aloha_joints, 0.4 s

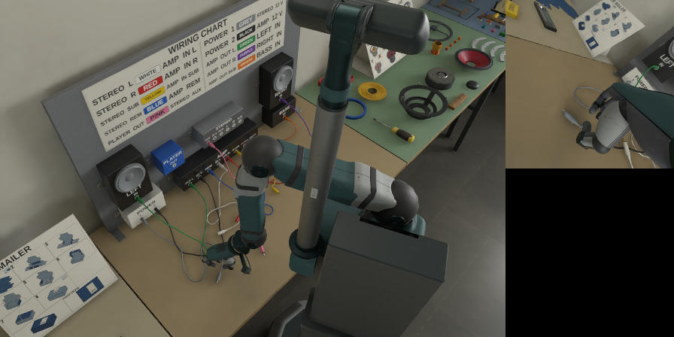R joints -102 64 119 -40 1, -50 443 37, -1 0 -100, -19 98 0, 10, tips 18 29 106, 18 65 108, 6 43 74. Torso joints 803. Base. Camera -611 102 1326, 60 23 -77, 36 -93 0
[-1.780, 1.119, 2.070, -0.692, 0.025, 0.10, 0.018, 0.029, 0.106, 0.018, 0.065, 0.108, 0.006, 0.043, 0.074, 0.803, 0.000, 0.000, 0.000]

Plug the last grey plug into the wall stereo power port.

[-1.810, 1.216, 1.996, -0.711, 0.060, 0.11, 0.018, 0.029, 0.106, 0.017, 0.064, 0.107, 0.006, 0.043, 0.074, 0.803, 0.000, 0.000, 0.001]
